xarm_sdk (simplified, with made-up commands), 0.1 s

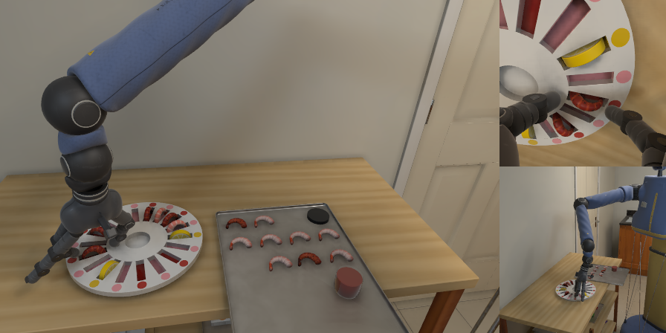R 872 33 41, 28 -10 -95, 38 92 2, 100, tips 0 -39 175, 15 125 157, -15 41 178. Base. Camera 343 381 567, 37 -79 -49, -89 -45 3
arm.set_servo_cartesian([872.2, 32.7, 41.0, 178.8, 17.4, 157.2])
arm.set_gripper_position(556)
arm.move_thumb(0.0, -39.4, 175.1)
arm.move_index(15.2, 124.5, 157.2)
arm.move_middle(-15.2, 40.8, 177.9)
base.move(0.0, 0.0, 0.0)

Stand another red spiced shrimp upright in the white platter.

arm.set_servo_cartesian([871.2, 31.8, 44.5, 178.8, 17.4, 157.2])
arm.set_gripper_position(525)
arm.move_thumb(0.0, -33.7, 174.6)
arm.move_index(15.2, 126.8, 155.6)
arm.move_middle(-15.2, 41.5, 178.5)
